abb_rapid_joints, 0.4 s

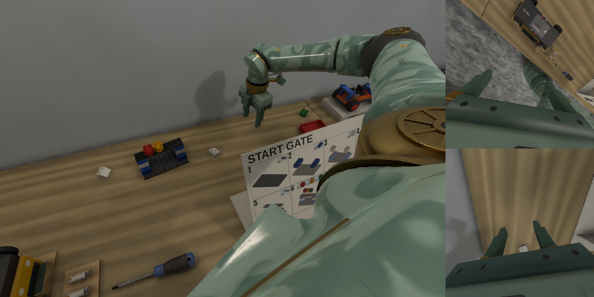R joints 78 76 -93 86 -116 83 87, 425 -515 110, 0 1 -100, -98 18 0, 54. L joints 3 139 6 111 164 -90 45, 371 375 427, 0 0 -100, 0 -100 0, 110. Torso joints 369. Base. Head -45 50. Camera 109 -54 601, 45 -45 -77, -71 -71 0
T_ROB_R: MoveAbsJ [78.3,75.9,-92.9,85.7,-116.4,83.2,86.8], vmax, fine, tool0;
T_ROB_R: g_MoveTo 54.4;
T_ROB_L: MoveAbsJ [3.0,138.9,5.8,110.5,164.1,-90.4,44.9], vmax, fine, tool0;
T_ROB_L: g_MoveTo 110.0;
Set_torso [369.2];
Set_base [0.0,0.0,0.0];
Set_head [-45.0,50.0];

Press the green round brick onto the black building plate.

T_ROB_R: MoveAbsJ [78.3,75.8,-92.9,85.6,-116.4,83.2,86.9], vmax, fine, tool0;
T_ROB_L: MoveAbsJ [2.8,138.9,5.9,110.4,164.1,-90.4,44.8], vmax, fine, tool0;
Set_base [-19.9,-71.0,1.9];
